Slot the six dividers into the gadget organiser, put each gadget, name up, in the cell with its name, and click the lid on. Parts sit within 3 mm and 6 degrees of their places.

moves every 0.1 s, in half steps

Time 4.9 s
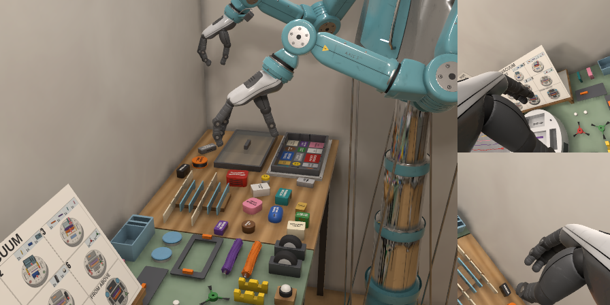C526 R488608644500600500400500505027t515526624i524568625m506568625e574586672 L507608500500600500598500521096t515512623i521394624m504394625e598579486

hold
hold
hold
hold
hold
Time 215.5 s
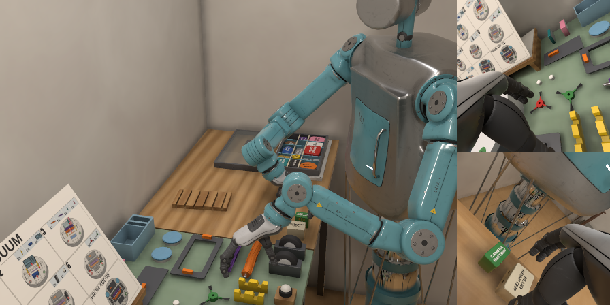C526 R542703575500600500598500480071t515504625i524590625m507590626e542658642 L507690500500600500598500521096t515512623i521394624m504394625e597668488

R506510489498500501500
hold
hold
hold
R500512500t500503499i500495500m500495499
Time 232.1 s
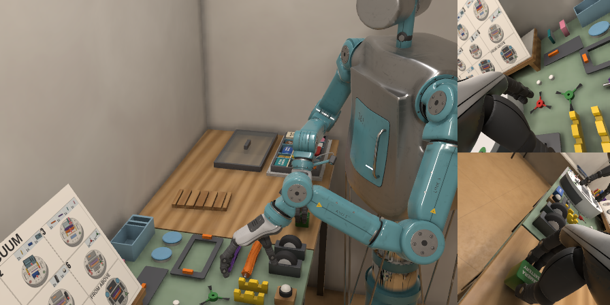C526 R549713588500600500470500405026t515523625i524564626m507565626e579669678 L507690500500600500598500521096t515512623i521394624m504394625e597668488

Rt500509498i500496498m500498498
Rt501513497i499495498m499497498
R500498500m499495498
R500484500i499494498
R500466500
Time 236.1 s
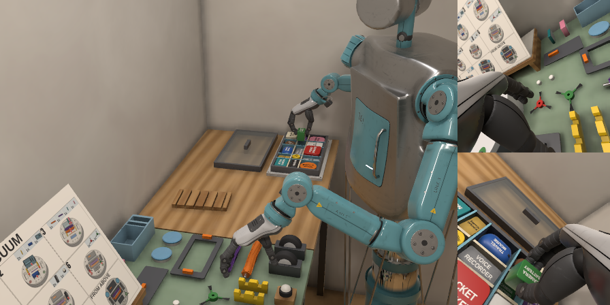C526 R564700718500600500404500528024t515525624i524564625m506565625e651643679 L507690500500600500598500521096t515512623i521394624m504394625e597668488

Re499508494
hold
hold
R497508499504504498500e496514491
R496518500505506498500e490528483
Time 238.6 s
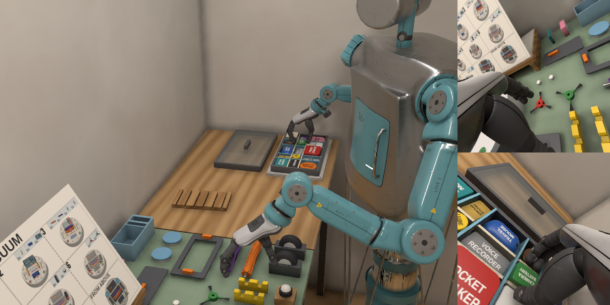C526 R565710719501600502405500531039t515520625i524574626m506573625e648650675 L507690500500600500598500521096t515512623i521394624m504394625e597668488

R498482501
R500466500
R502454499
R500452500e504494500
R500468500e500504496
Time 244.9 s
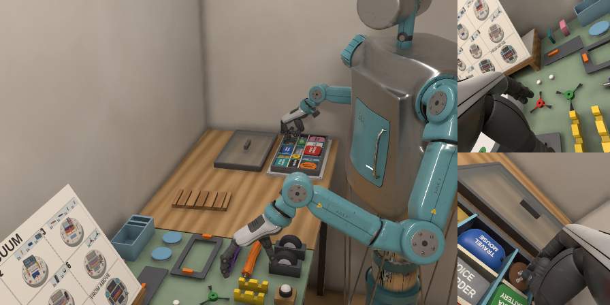C526 R555711724499600501405499531000t521544580i518545624m506543574e639654681 L507690500500600500598500521096t515512623i521394624m504394625e597668488

R501514488i499504501
R500514485
R499512483
R501504487
R501492493
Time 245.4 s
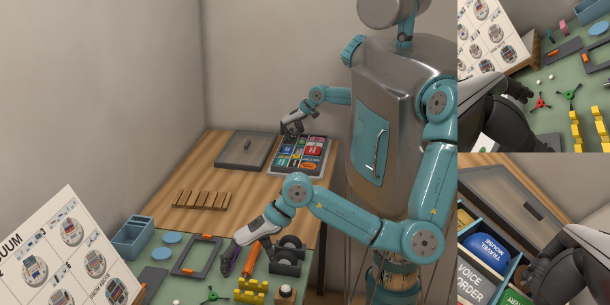C526 R555711721500600500405500531000t521544580i518545623m506543574e640655680 L507690500500600500598500521096t515512623i521394624m504394625e597668488

R502476499i499505502
R500460500i499503501
R500450500
R500446500i500501500
R500464500
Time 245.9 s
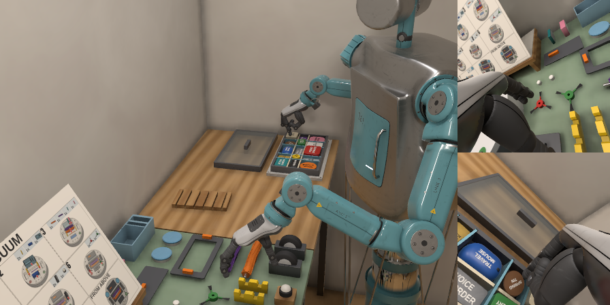C526 R555701721500600500405500531000t521544580i517547624m506543574e642651682 L507690500500600500598500521096t515512623i521394624m504394625e597668488

R500486500
Ri500502501
Ri500502501
R503502503
R521506517500506500500
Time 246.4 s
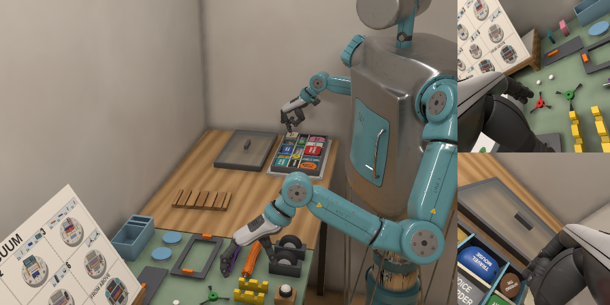C526 R555700721500600500405500531000t521544580i518547624m506543574e642651682 L507690500500600500598500521096t515512623i521394624m504394625e597668488

R541512532500512500500
R549516539500522500500
R549518541500530500500
R542520536500530500500
R535524528500524500500
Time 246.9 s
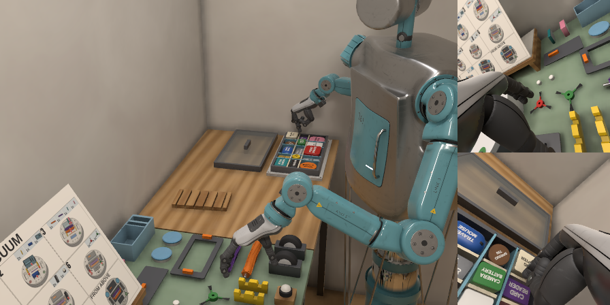C526 R567704730500600500413500549000t521544580i518547624m506543574e645651677 L507690500500600500598500521096t515512623i521394624m504394625e597668488

R521528517500514500500
R510532507
R503530501
R500526500
R500520500
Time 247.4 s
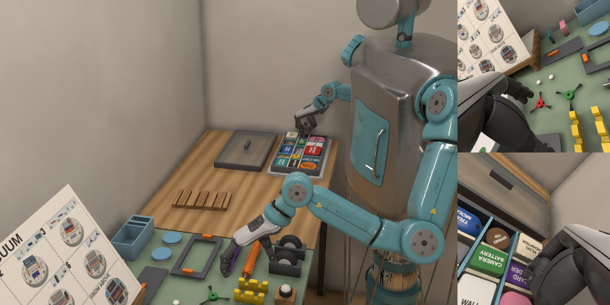C526 R569711733500600499416500554000t521544580i518547624m506543574e644654675 L507690500500600500598500521096t515512623i521394624m504394625e597668488

R500512500
R500506500
Ri499501500
R504506498e499506492
R505506498i499502501
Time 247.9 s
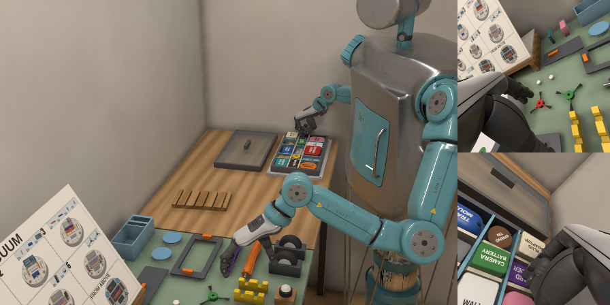C526 R569712733500600500416500554000t521544580i518546624m506543574e644655674 L507690500500600500598500521096t515512623i521394624m504394625e597668488

R507504497
R506504495i499503501
R505502498i499502501
R504494498
R502480499
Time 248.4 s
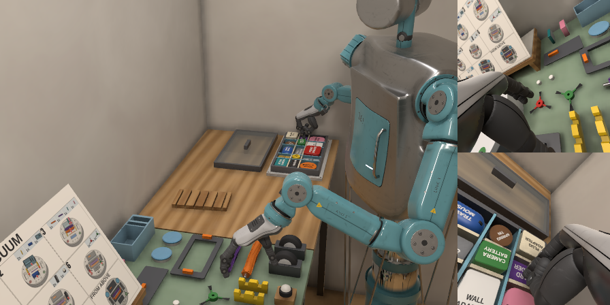C526 R570711732500600500416500554000t521544580i517548625m506543574e645655673 L507690500500600500598500521096t515512623i521394624m504394625e597668488

R500462500i500501500
R500450500i500501500
R500446500i500501500
R500464500
Ri500502501
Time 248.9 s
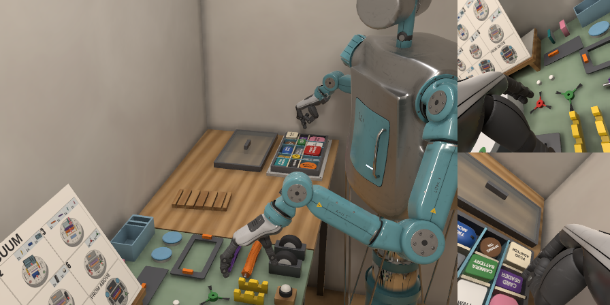C526 R570701732500600500416500554000t521544580i518546624m506543574e647651675 L507690500500600500598500521096t515512623i521394624m504394625e597668488

Ri500502501
hold
R500500496
R495500474500496500500
R488502449500492500500
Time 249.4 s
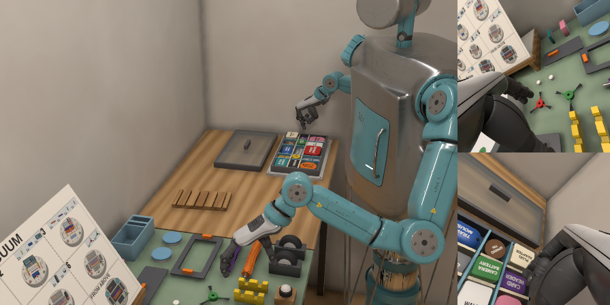C526 R570701728500600500415500553000t521544580i518547624m506543574e648651675 L507690500500600500598500521096t515512623i521394624m504394625e597668488

R482504427500486500500
R478504418500478500500
R475506406500470500500
R476506399500468500500
R475506395498466501500
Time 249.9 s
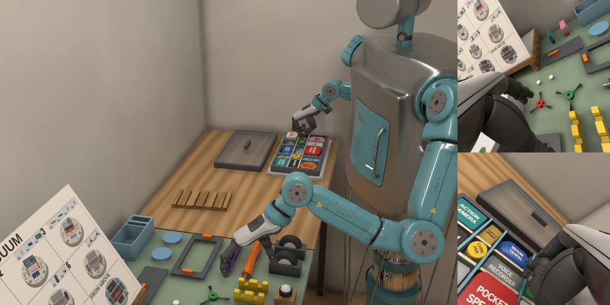C526 R564702705500600501405500532000t521544580i518547624m506543574e651652668 L507690500500600500598500521096t515512623i521394624m504394625e597668488

R475506395498466501500
R474506398498468501500e501510482
R477504405498472501500e496514482
R481506423498478501500
R485508443500484500500
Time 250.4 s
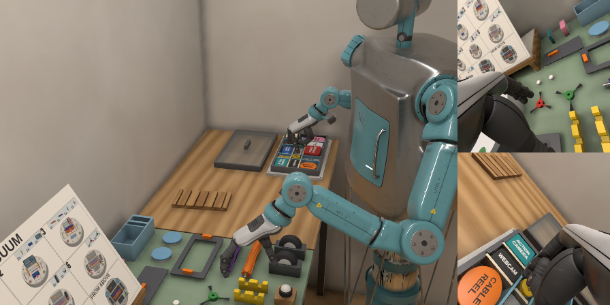C526 R557704681500600500400500507000t521544580i518547624m506543574e651654663 L507690500500600500598500521096t515512623i521394624m504394625e597668488

R491514465
R495522480
R498526490
R500524496
R500520500
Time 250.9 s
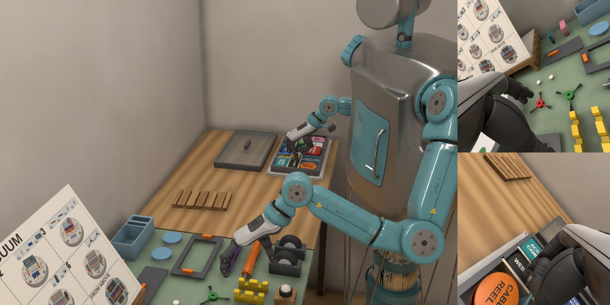C526 R556709677500600500400500505000t521544580i518547624m506543574e650656660 L507690500500600500598500521096t515512623i521394624m504394625e597668488

R501514502e501492513
Re500492515
Ri499502500
R498506501499500498500
R496506500e498496514
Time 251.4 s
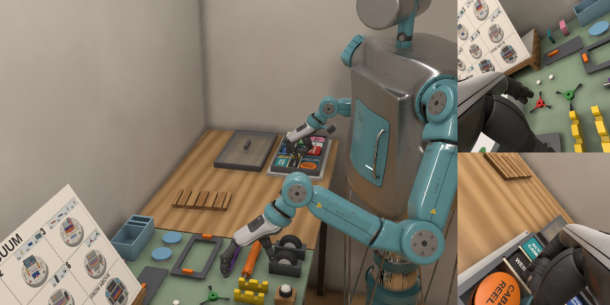C526 R556710677500600500400500505000t521544580i518545624m506543574e650656662 L507690500500600500598500521096t515512623i521394624m504394625e597668488

R496504500e495496513
R495502498i499503501e496502506
R495498498e496504502
R497492499i499504501e499500503
R500476500i499504501e502494505
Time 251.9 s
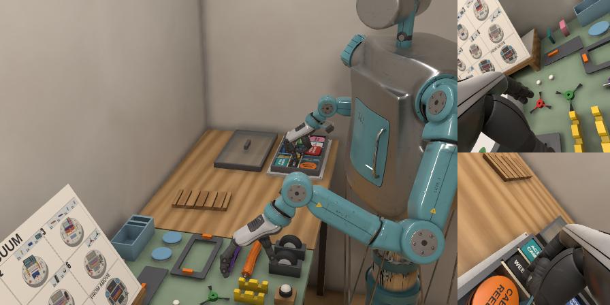C526 R555709676500600500400500505000t521544580i518546624m506543574e649655664 L507690500500600500598500521096t515512623i521394624m504394625e597668488

R500462500i500502501e505490511
R500450500e505488515
R500448500e503488516
R501464502e501492513
Re501498506
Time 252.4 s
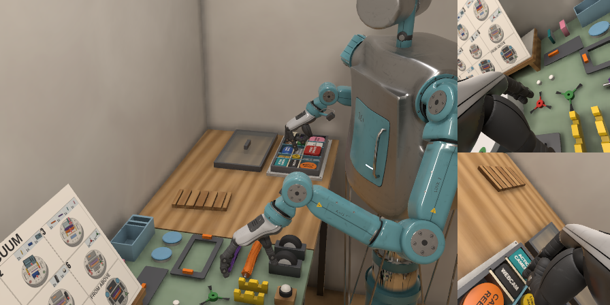C526 R555698677500600500400500505000t521544580i518548624m506543574e650653667 L507690500500600500598500521096t515512623i521394624m504394625e597668488

hold
hold
R504520498
R508538499
R505542498
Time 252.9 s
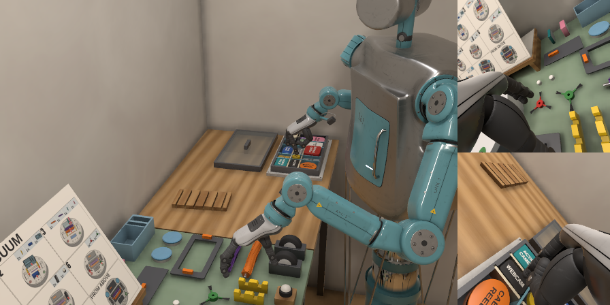C526 R556703676500600500400500505000t521544580i518548624m506543574e651653665 L507690500500600500598500521096t515512623i521394624m504394625e597668488

R502536499
R500530500
R502526499
R502520499
R500512500
